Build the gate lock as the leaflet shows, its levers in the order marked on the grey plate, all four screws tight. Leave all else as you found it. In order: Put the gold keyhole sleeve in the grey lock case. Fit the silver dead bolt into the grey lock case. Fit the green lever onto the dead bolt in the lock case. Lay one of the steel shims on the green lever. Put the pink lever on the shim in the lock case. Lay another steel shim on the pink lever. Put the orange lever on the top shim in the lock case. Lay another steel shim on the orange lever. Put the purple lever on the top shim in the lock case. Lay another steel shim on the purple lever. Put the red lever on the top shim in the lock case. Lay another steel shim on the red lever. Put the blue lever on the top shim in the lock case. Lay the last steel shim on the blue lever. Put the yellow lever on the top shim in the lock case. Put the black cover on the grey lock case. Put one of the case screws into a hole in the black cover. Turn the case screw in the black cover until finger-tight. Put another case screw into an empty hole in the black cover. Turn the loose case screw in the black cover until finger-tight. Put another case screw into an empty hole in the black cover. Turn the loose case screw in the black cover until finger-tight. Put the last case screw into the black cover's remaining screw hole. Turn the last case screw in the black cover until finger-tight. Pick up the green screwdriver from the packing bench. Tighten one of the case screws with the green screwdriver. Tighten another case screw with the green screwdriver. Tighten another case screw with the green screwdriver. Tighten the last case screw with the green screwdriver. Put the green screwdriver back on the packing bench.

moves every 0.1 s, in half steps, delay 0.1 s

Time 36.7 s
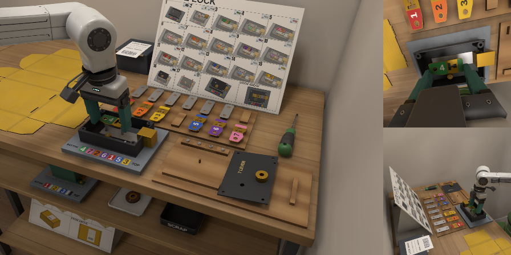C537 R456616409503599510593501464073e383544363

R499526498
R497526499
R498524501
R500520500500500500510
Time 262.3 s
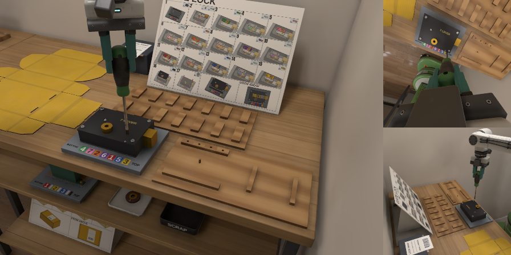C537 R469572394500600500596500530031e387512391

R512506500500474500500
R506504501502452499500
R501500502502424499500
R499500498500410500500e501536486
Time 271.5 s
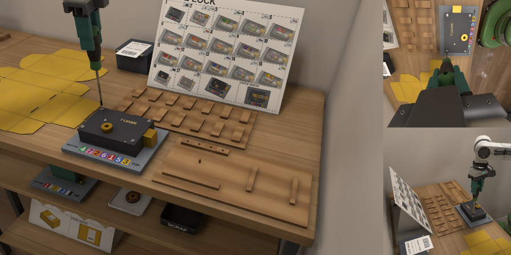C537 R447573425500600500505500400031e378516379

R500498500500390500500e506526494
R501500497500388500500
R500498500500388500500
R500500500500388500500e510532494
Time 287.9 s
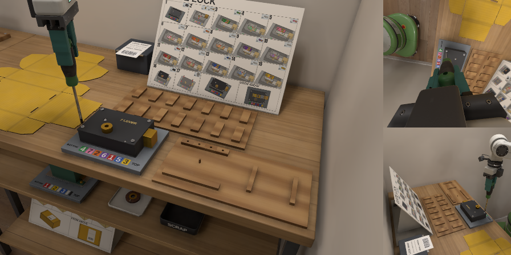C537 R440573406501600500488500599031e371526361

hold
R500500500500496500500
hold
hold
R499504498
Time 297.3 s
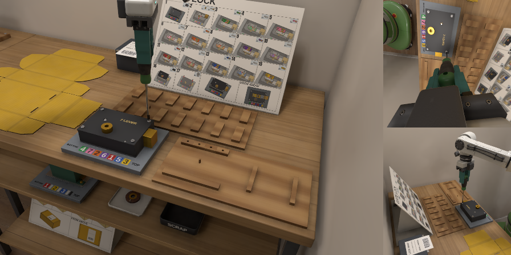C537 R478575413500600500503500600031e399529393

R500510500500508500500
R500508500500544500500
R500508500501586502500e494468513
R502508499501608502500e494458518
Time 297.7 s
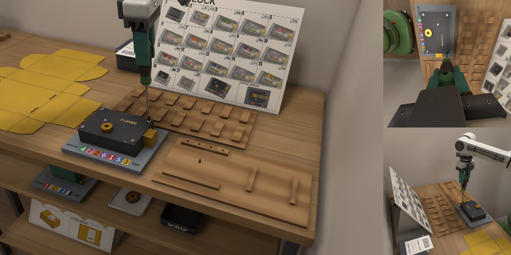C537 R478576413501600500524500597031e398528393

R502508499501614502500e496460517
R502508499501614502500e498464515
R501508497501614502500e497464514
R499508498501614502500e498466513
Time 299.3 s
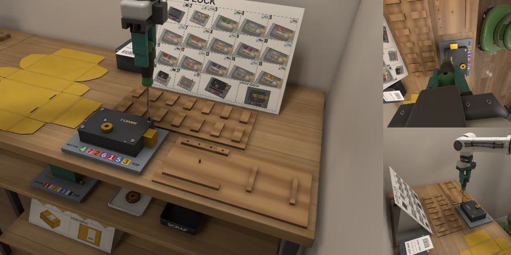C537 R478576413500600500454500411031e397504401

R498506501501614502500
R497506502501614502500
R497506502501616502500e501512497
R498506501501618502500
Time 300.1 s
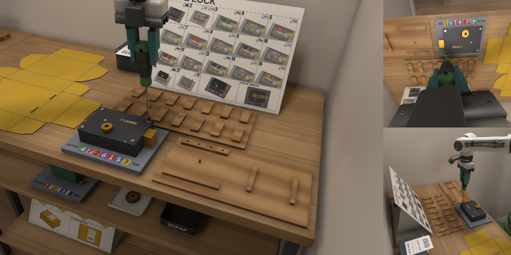C537 R477576413501600500405501531031e397503401

R500506500501544502500
R498506501501544502500
R500500500500496500500
hold
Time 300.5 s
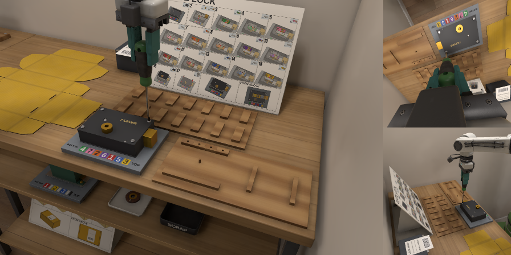C537 R477576413501600500413501550031e397504401

hold
hold
hold
R500492500
R500484500
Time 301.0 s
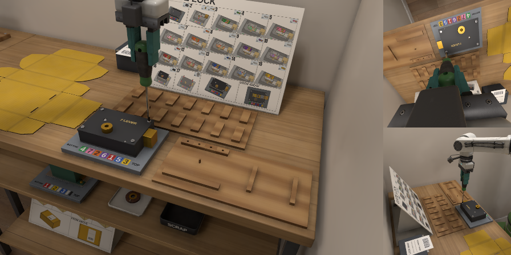C537 R478576413500600500409500542031e397504401

R500476500e496500498
R499474498500492500500
R502482499500458500500
R500492500500422500500
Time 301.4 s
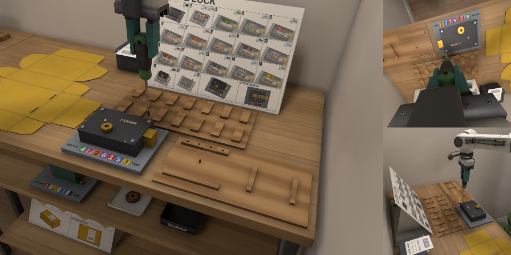C537 R477571413500600500405500530031e396504400

R500498500500402500500
R500500500500398500500
R502500499498398501500e501518497
R500500500498398501500
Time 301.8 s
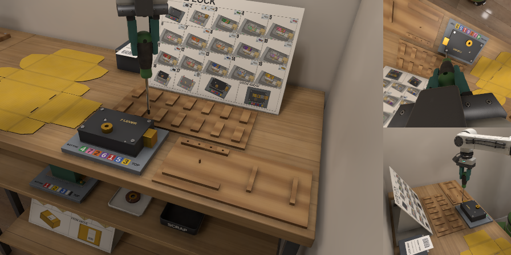C537 R478571413501600500409500459031e396509399

R500500500500400500500
R499500498500400500500
R499498498500398500500
R500498500498398501500e504524495
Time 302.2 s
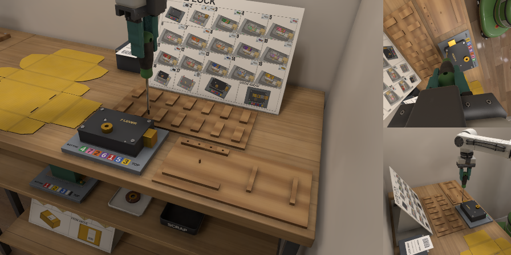C537 R477571413501600500452500413031e396513398

R500500500498398501500
R504498500500404500500
R517492501501432502500
R535484504501462502500
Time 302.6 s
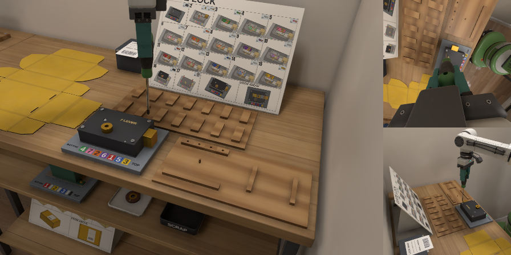C537 R478571413501600500520500402031e397519396

R561490507500472500500
R580498507500468500500
R590502508500464500500e586506541
R591502510500462500500e586504536
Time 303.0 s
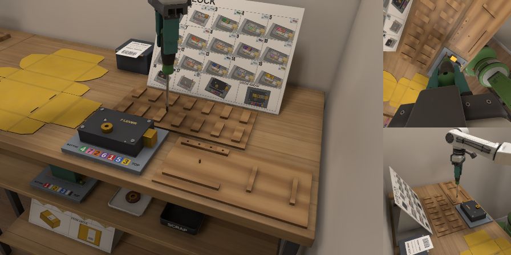C537 R492570415500600500542500409031e408521403

R589502511500462500500e586508529
R591504510502464499500e587508524
R590504508502464499500e585504520
R588502509502462499500e585502516
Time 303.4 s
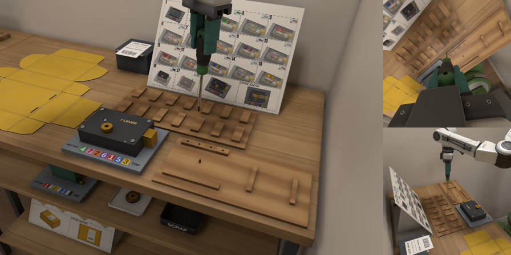C537 R513570417500600500568500427031e432523411

R592502512502464499500e587502512
R594506512505466497500e587500507
R599512512512470493500e581500502
R604518516519476488500e576500498
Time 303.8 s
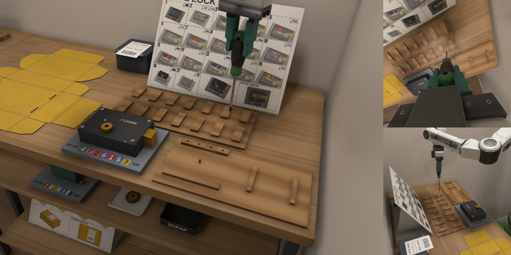C537 R533572420501600504584501446031e451523412

R602524517526484484500
R599528519532492483500
R594526519533494482500
R593528518533494482500
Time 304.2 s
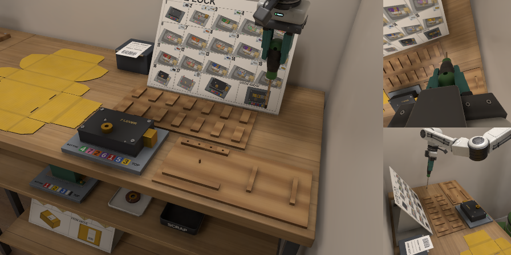C537 R555578424511596524589501454031e465524410

R589532518532496483500
R580536516530496484500
R557544512523498488500
R532550506513500494500
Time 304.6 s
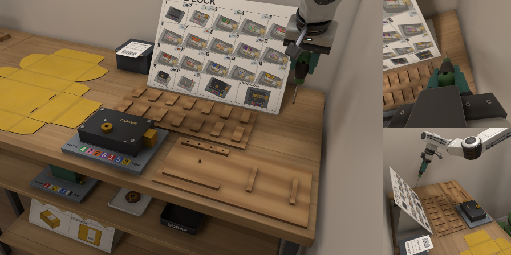C537 R570584426519589542591500458031e475526407

R511546503505500497500
R503536501
R500520500
hold
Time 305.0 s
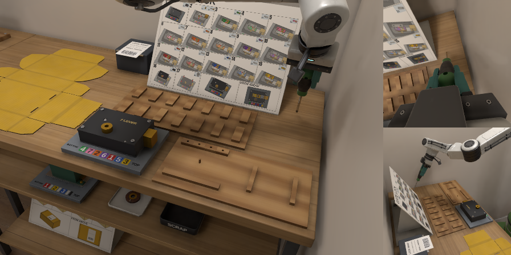C537 R573593427521587545591500458031e478531404

hold
hold
R497508495500500500507
R493518488497502502500
R487530471487502506500
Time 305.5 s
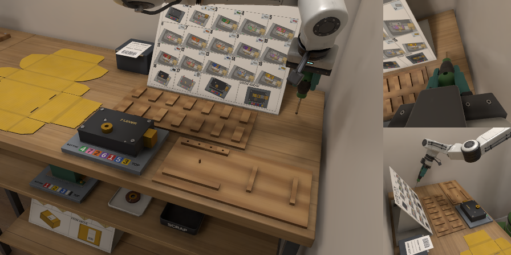C537 R572595426521587545591500458031e478532403

R481538458479500511500
R478548450472500512507
R479546454474500511500e504518488
R479550459475500513500e506516487
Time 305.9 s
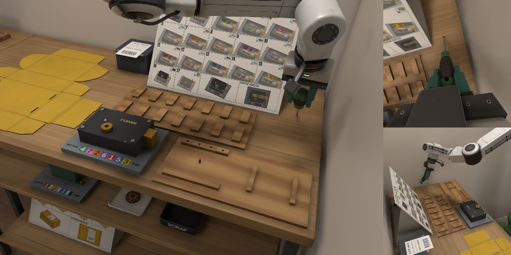C537 R568604417514594530591500458032e477537401

R481554462475500513500e511518484
R483556466474500511500
R486556469474500511500
R487558475475500513500
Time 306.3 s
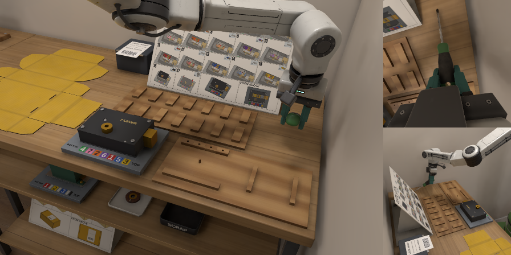C537 R565615410507599514591500458032e479540398

R490554480479500511500
R493546485485500507500
R495536491
R497526495
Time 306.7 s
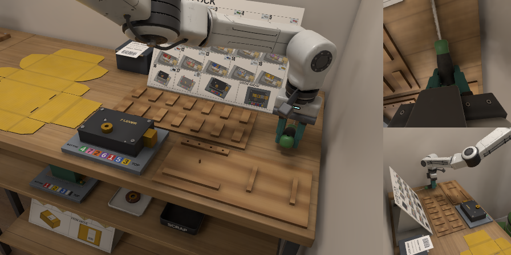C537 R563626407500600501591500457032e484544393

R498520497
R499510498
R500504500
hold
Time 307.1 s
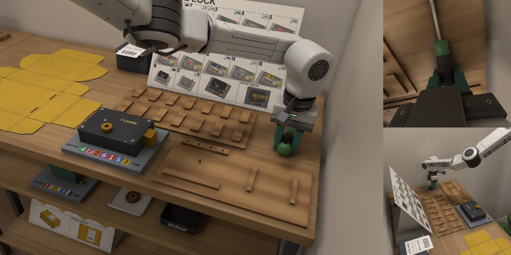C537 R563629406500600501591500458032e485545391

hold
R500500500498500501514
hold
hold
hold
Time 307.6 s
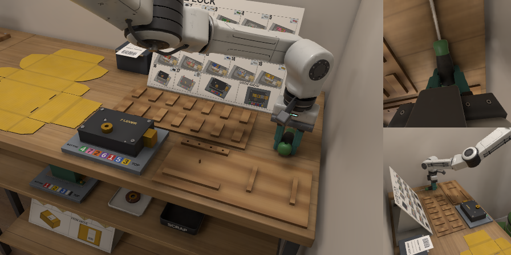C537 R563629406500600500591500458032e485545391

hold
hold
R500496500
R500478500
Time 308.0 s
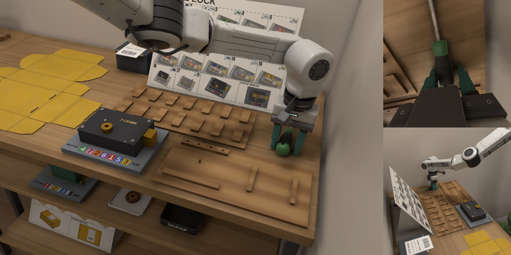C537 R563629406500600500591500458046e485545391

R500458500
R500438500e482478525
R499428498e485474528
R499424498e485474526
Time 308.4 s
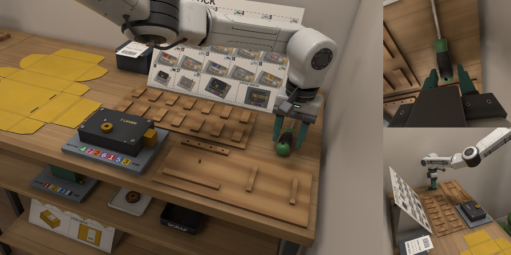C537 R563619406500600500591500458046e482541396

R500426500e489474521
R500440500
R500460500
R502482499500500500500
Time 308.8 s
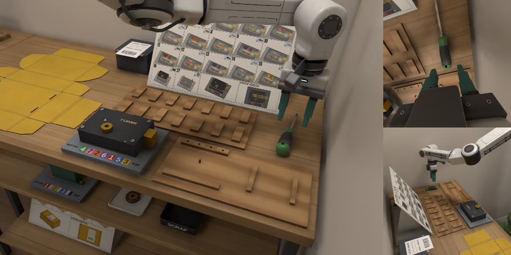C537 R563606406500600500591500458046e481537399

R500492500
hold
hold
hold
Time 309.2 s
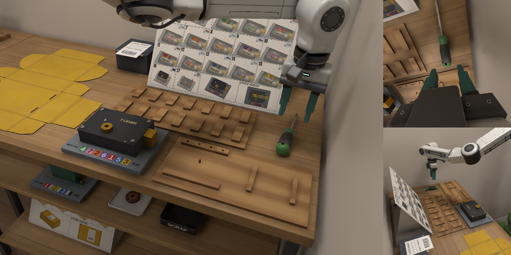C537 R563604406500600500591500458046e481537399

hold
hold
hold
R500500500
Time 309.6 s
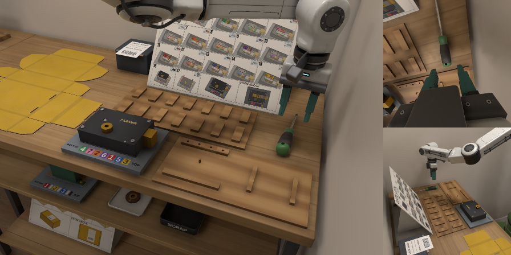C537 R563604406500600500591500458046e481537399

hold
hold
hold
hold
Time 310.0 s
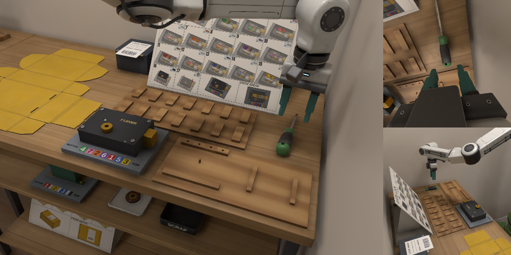C537 R563604406500600500591500458046e481537399

done
